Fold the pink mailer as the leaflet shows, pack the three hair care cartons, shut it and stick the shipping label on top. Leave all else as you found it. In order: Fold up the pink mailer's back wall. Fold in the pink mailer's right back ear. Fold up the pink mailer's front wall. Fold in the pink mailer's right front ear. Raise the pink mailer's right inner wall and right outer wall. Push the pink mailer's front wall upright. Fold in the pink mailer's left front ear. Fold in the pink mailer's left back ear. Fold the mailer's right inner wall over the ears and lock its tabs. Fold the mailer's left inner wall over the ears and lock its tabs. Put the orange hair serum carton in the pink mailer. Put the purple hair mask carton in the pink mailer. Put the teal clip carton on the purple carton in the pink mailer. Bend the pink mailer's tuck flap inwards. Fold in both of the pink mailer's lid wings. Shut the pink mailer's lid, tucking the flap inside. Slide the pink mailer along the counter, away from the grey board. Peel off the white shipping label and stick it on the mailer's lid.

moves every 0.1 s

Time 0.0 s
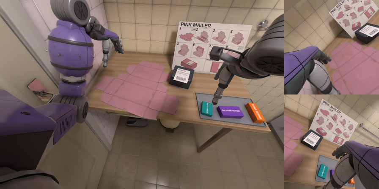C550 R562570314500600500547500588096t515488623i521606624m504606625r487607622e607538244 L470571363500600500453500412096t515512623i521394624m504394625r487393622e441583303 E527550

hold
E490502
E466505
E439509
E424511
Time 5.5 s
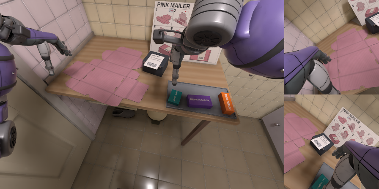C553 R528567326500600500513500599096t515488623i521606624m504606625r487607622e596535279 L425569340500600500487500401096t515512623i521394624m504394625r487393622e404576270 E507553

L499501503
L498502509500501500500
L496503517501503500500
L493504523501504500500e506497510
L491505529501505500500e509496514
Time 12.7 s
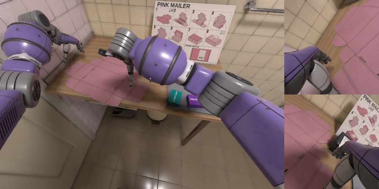C553 R494596348502600493534506594096t515488623i521606624m504606625r487607622e550556291 L408596389476597505454493412096t515512623i521394624m504394625r487393622e420557296 E507553

R500520504498499497500 L502519504
R500520504498500497500e494502499 L502520503500500501500
R500521504498500498500e494498501 L502520503499501501500
R500518504498499498500e495495502 L501519503499500501500
R500510502e497496501 L501511503500500501500
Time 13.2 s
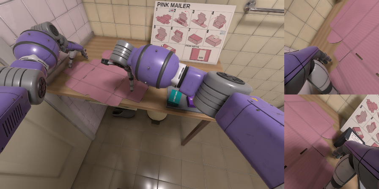C553 R494607350507599489533509594096t515488623i521606624m504606625r487607622e547556291 L409607391475597504454491412096t515512623i521394624m504394625r487393622e423556298 E507553

R500504501
hold
hold
R500505499 L500506499
R500511499e499501501 L500511499
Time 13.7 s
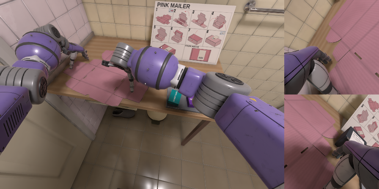C553 R494609350506599489533509594096t515488623i521606624m504606625r487607622e546557291 L409609391474597504454491412096t515512623i521394624m504394625r487393622e424556298 E507553

R499514500e499499501 L500514499
R499512500e498499501 L500512500
R499507499 L500507500
L500502500
R501503500
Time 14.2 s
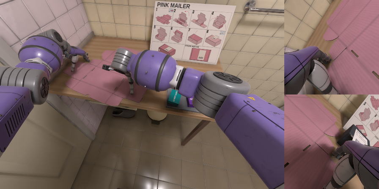C553 R494612351507599490533508594096t515488623i521606624m504607625r487607622e546556291 L409612391474597504454492412096t515512623i521394624m504394625r487393622e425556298 E507553

L500501500
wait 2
L500502500
R500502500
hold
R499502498499500501500m501500501 L500502497
R497502496500500502500 L499503494
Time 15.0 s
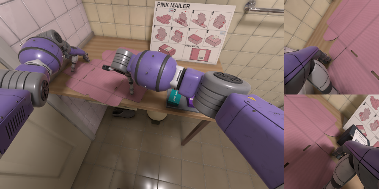C553 R493612350506599490533507594096t515488623i521606624m504608625r487607622e546556291 L409612390475597505454492412096t515512623i521393624m504393625r487393622e424558297 E507553

R496502495500501503500m501499501 L499503493
R496502494499500503500m501497501 L499503490499499500500
R500502492499495502500 L499503478499496500500i501502501
R505502489499491502500m501495501 L500503466499493500500
R509502487499490501500m501494501 L500503460498491500500m501502501
